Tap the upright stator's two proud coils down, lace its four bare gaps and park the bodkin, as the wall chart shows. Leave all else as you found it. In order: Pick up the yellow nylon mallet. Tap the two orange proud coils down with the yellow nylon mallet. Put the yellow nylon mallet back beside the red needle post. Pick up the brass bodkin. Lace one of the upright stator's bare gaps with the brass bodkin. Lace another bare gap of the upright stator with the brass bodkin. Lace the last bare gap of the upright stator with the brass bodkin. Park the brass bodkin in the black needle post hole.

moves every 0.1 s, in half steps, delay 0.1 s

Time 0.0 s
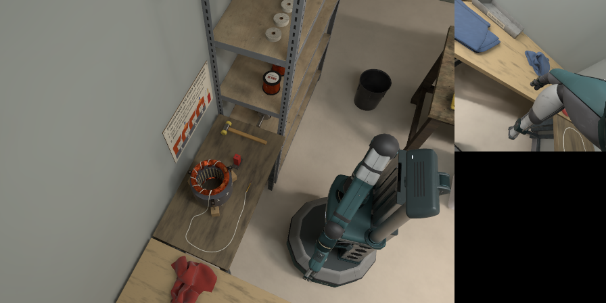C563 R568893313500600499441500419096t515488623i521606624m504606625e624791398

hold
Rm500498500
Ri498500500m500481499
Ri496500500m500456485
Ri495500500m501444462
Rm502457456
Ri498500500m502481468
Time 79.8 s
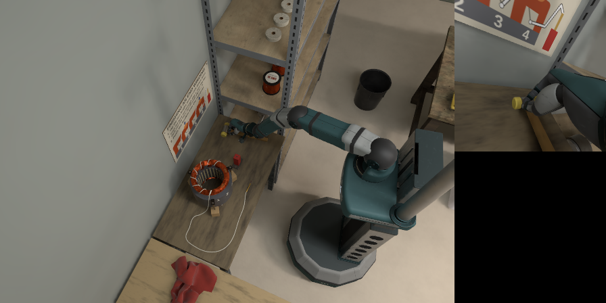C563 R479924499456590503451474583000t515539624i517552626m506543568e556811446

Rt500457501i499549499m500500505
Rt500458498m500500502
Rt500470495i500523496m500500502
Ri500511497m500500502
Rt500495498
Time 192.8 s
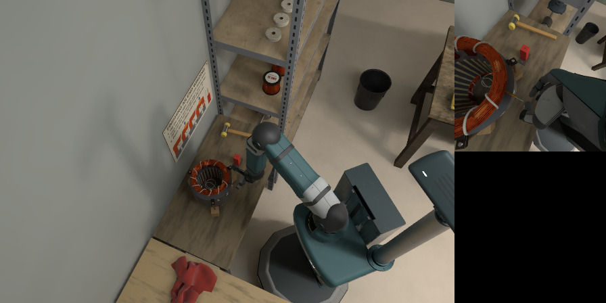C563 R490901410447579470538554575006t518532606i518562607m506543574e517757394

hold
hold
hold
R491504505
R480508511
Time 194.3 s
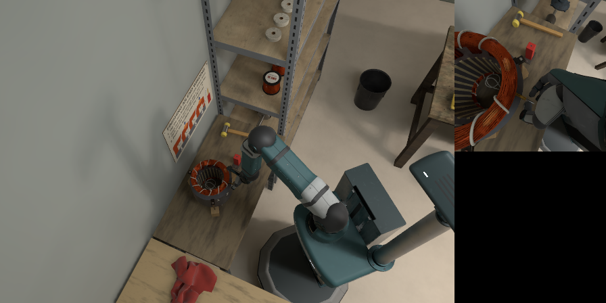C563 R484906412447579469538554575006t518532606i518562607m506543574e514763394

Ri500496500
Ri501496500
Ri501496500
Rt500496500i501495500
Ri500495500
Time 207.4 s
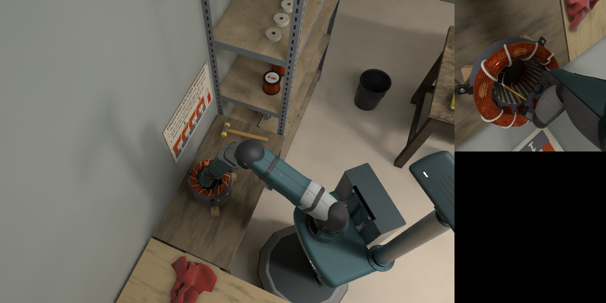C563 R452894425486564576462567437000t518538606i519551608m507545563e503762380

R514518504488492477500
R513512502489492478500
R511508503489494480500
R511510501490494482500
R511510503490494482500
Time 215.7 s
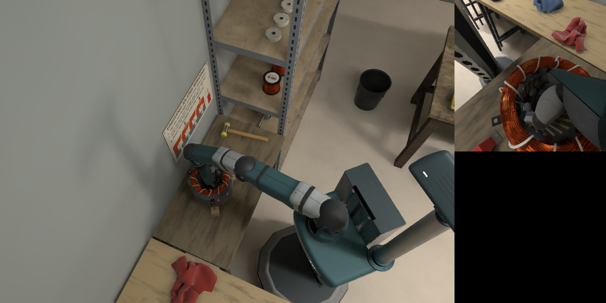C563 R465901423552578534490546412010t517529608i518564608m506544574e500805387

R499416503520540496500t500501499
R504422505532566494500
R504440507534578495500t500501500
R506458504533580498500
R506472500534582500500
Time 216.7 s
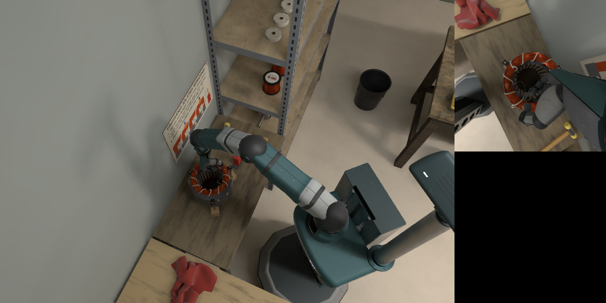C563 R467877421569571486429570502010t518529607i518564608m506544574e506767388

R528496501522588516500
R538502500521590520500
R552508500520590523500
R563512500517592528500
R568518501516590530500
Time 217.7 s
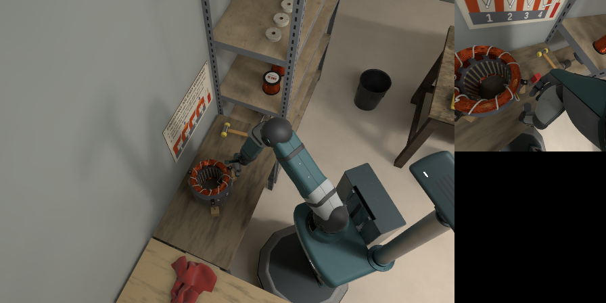C563 R488885421477589461497540592010t518529607i518564608m506544574e524745390

R503576503490552514500
R497584503492544513500
R499558503494528508500
R501522502
hold
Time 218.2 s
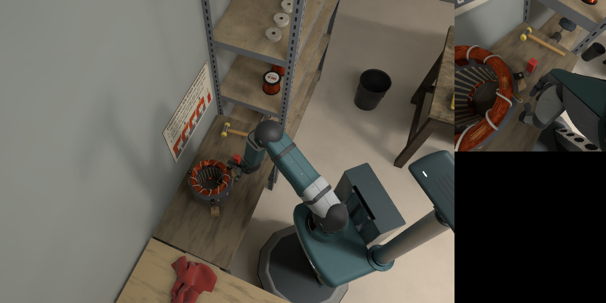C563 R487901421455583467526547584010t518529607i518564608m506544574e520759396

hold
hold
R495508497t500500499i500499499
R489516493t500503499i500497499m500500499
R485520494t500501500i500499500m500499500
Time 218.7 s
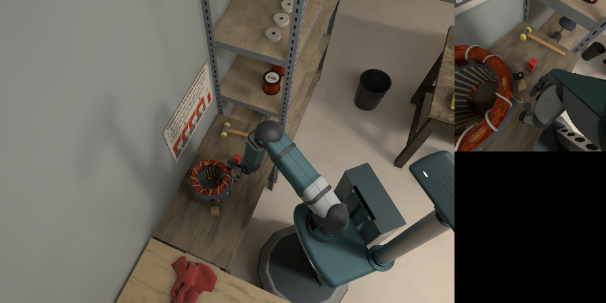C563 R487902421455583467526547584009t518529606i518564608m506544574e519760397

R484518501501500502500t500502499i500498499m500500499
R483516506t500504499i500496499m500500497
R483512507t500500499i500499500m500501500
R489506510500498500500t500499501i500501501m500500501
R495502510502496499500
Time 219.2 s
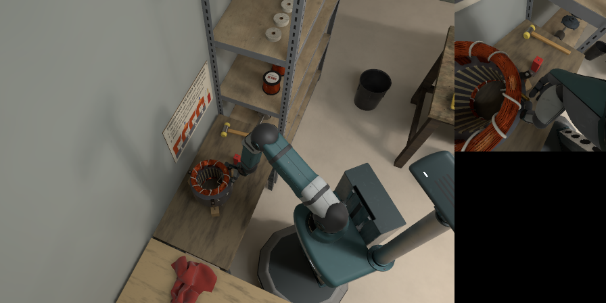C563 R483906421454583467525548584005t518532605i518561607m506544572e516764397

R498500513502494499500
R498500513502496499500m500500501
R497500511502498499500
R498500507
hold
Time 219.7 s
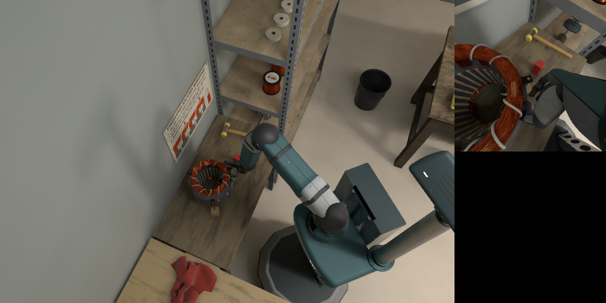C563 R482906424456583467523546586007t518531607i518563608m506543574e517765398

hold
hold
Rt500505500i500495500
hold
Ri500495500
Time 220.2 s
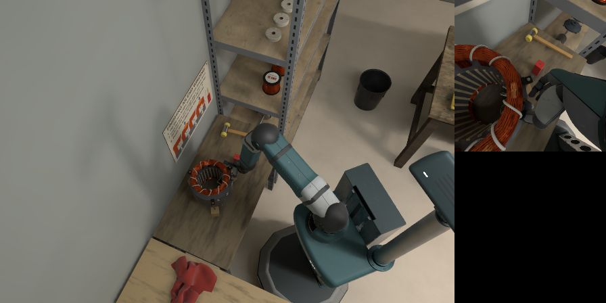C563 R482906425456583467523546586004t518533607i518561608m506543574e517765398

Rt500498500i501495500
Ri501495500
Ri501495500
Ri500495499
Ri500495499
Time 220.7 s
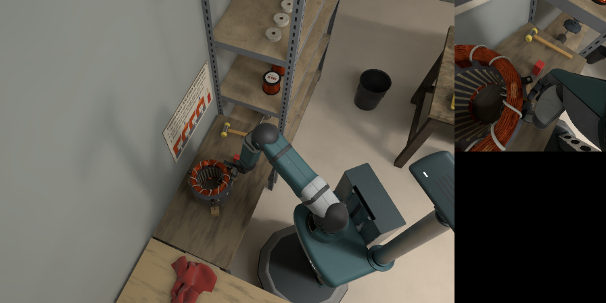C563 R482906425456583467523546586001t517532607i519554608m506543574e517765398

Ri500495499
Rt500501500i500499500
Rt500504499i500498499m500500499
Rt501506497i501497497m500500497
Ri501496497
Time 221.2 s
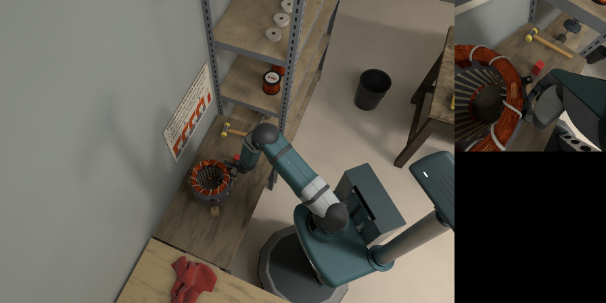C563 R482906425456583467523546586000t517534607i519550608m506543574e517765398

Rt500505498i501495497m500500497
Rm500500497
R506498498m500500497
R518498496i501494496m500500497
R527498493502500499500t500506498m500500497
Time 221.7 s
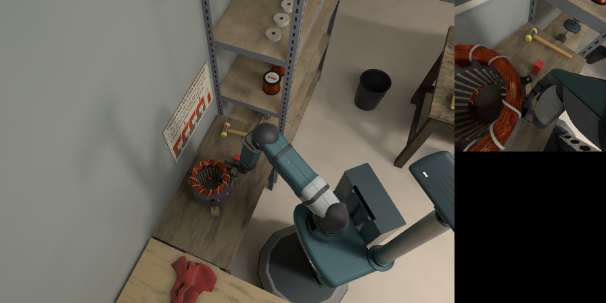C563 R483906424456583467523546586000t518535606i519550608m506544569e517765398

R531498492
R525498492m500500497
hold
R504500499m500500497
hold
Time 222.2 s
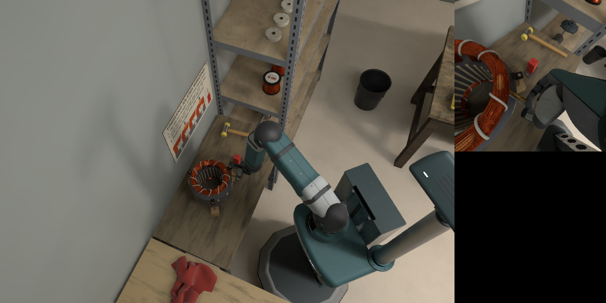C563 R488906423456584468523545586000t518535606i519550608m507544565e519764399

hold
Ri501494496m500501499
hold
R508500499
R527498498501500497500
R544496500
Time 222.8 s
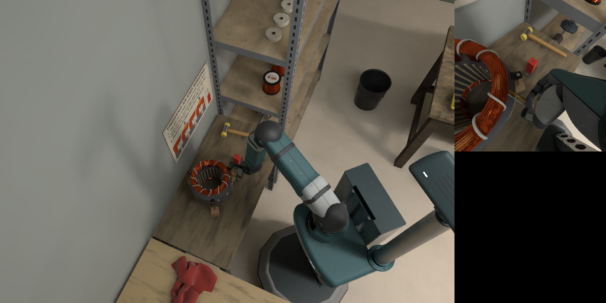C563 R489906423457584468523545586000t518535606i519550608m507545563e519764399

R551496507503500497500
R548494512
R543490516501500497500
R537482515501500496500
R527466512
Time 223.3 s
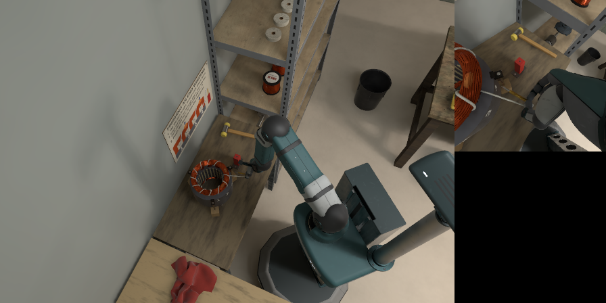C563 R501904425459586470525543587000t518535606i519550608m507545563e526761402

R517460507
R509474503
R504492501500500500500
R500500500
hold
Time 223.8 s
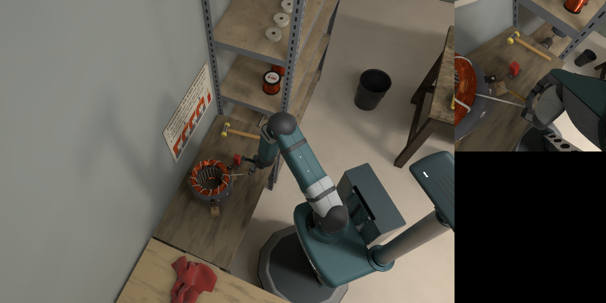C563 R504898427460586470525542587000t518535606i519550608m507545563e530755402

hold
hold
hold
hold
hold
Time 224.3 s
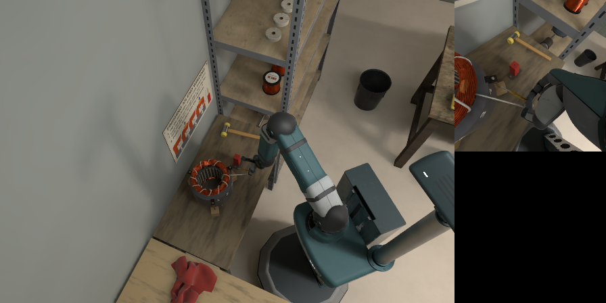C563 R504898427460586470525542587000t518535606i519550608m507545563e530755402

R492484501516516518500
R485468501533530538500
R479460500539536550500
R477462501537534555500
R473466502532532561500
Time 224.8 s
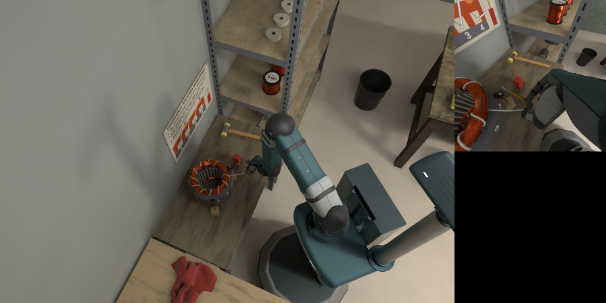C563 R500892428435576497533532589000t517535607i519550608m507545563e529756401

R472468503532528565500
R468470506529524569500
R466472507525518572500
R463476510524514574500
R461478510523508577500
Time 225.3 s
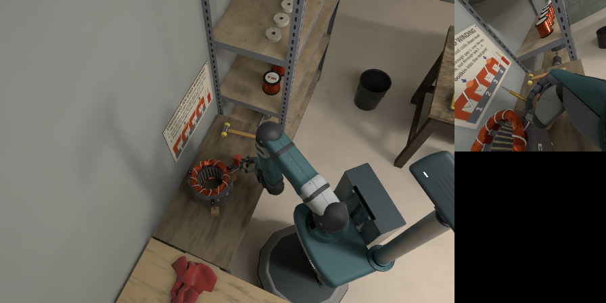C563 R491882431407526527534530589000t517535607i519550608m507545563e521773404

R458480512519502578500
R459472515516498575500
R474438523517498553500
R492398532518502530500
R503374535515504514500
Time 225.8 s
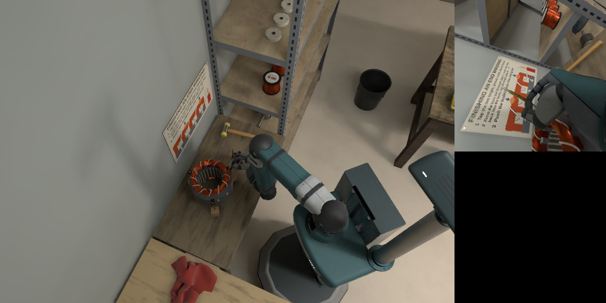C563 R482869435409468527517531594000t517535607i519550608m507545563e515793403

R505368534511506509500
R507370534506506504500
R509370533503506501500
R513368534500506500500
R515368533499506498500
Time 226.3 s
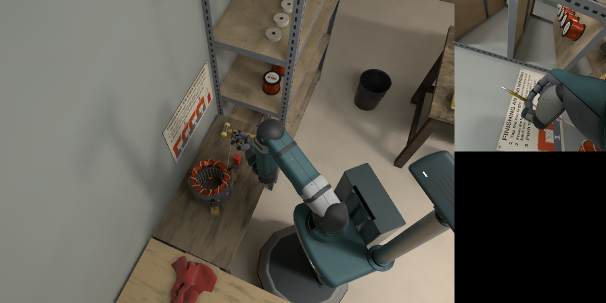C563 R484835444412462529520526595000t517535607i519550608m507545563e522765401

R514370531499506498500
R514370531502506499500
R515370533500506500500
R515370533499506498500
R517368532497506499500
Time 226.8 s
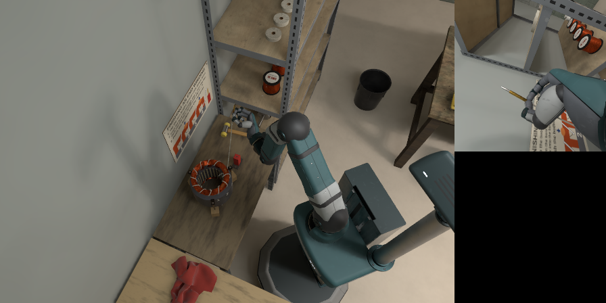C563 R487801453414463534526526593000t517535607i519550608m507545563e536734387

R516372530498506501500
R512398525500506500500
R510428518501504497500
R506464511
R502486506
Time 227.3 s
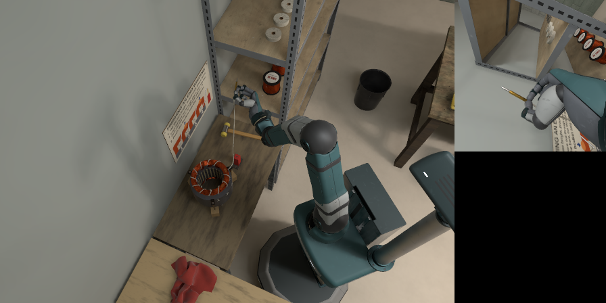C563 R491776459415464538530526592000t517535607i519550608m507545563e550718369

hold
hold
hold
hold
hold
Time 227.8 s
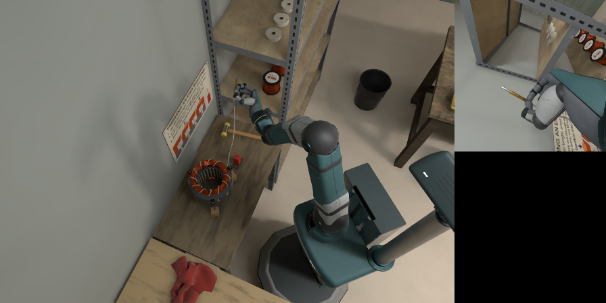C563 R491775460415464538530526592000t517535607i519550608m507545563e551718368

R502502499
hold
hold
hold
hold
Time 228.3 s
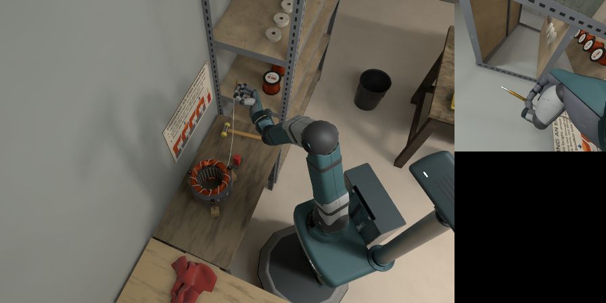C563 R491775459415464538530526592000t517535607i519550608m507545563e551718368

Rt501505498i501495497
Rt501503498i501496498
Ri501497498m500500502
Rm500500503
Rt501503499m500499504
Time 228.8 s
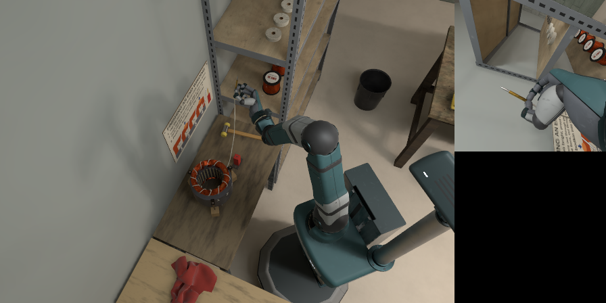C563 R491775459415464538530526592000t518535606i520550608m507545564e551718368

hold
hold
R500480500
R499462498502500499500
R499458498
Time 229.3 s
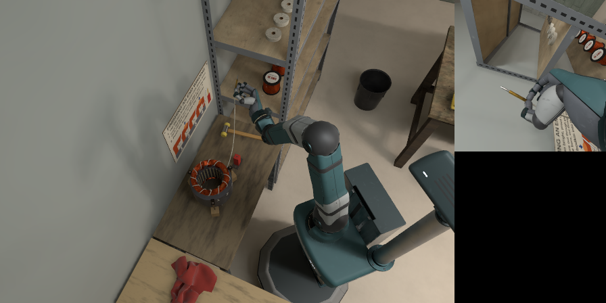C563 R491773460415464538530526592000t518535606i520550608m507544567e551717367

R499468498501500497500
R498476501
R499482503
R500490500
hold
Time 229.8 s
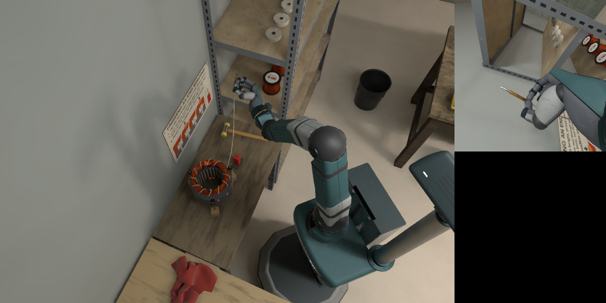C563 R491766459415465538531525592000t518535606i520550608m507544567e554715362

hold
hold
hold
hold
hold
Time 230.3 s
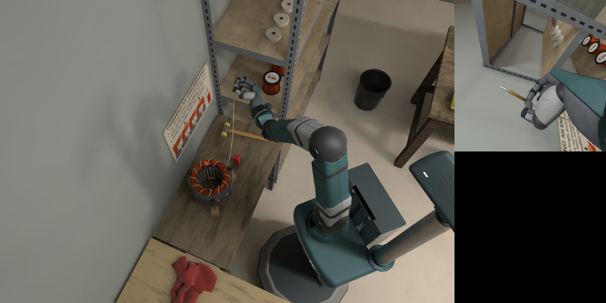C563 R491766459415465538531525592000t518535606i520550608m507544567e555715361

hold
hold
hold
hold
R500494500
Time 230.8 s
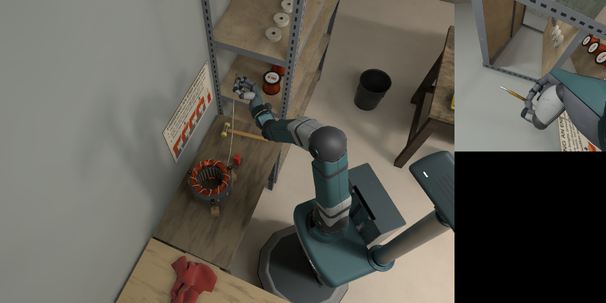C563 R491766459415465538531525592000t518535606i520550608m507544567e555715361

R500490500
hold
R500496500
hold
hold
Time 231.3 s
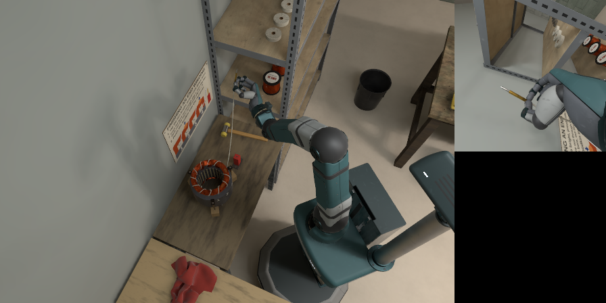C563 R491764459415465538531525592000t518535606i520550608m507544567e555714360

hold
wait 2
R500496500502500499500
R500490500
hold
hold
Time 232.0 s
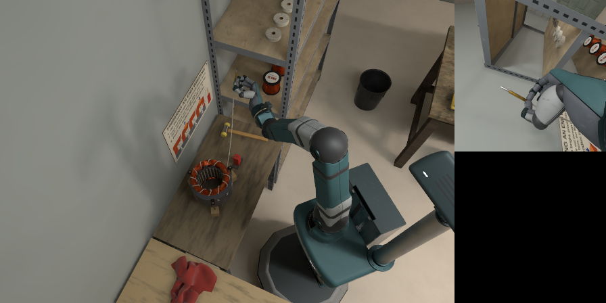C563 R490764459414465538531524592000t518535606i520550608m507544567e555714360

hold
hold
hold
hold
hold
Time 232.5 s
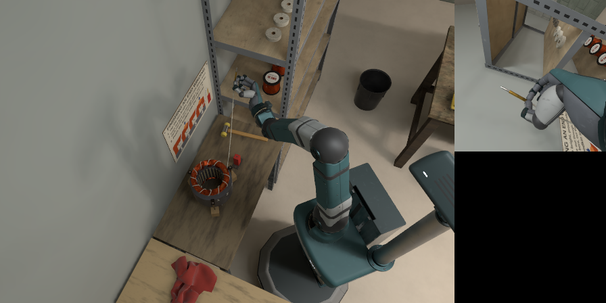C563 R491763459414465538531524592000t518535606i520550608m507544567e556714360

hold
R500494500
R502490499
R502492499
hold
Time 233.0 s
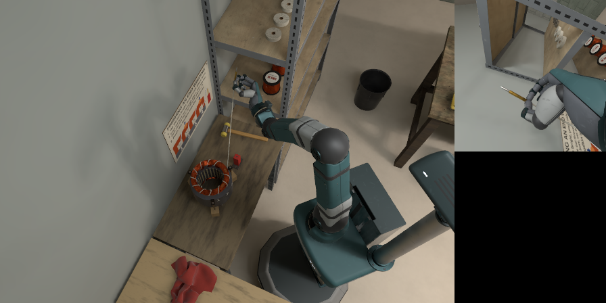C563 R491762459414465538531524592000t518535606i520550608m507544567e556714359

hold
hold
R500498500
hold
R500496500
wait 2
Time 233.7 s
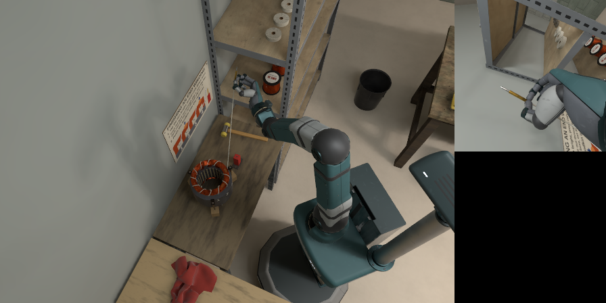C563 R491762459414465538531524592000t518535606i520550608m507544567e556714359

Ri500496497m500500501
Rm500501500
R506516498504504480500t501505498i501495496m500501499
R515548495513510443500m500501498
R521574493519512416500m500500497
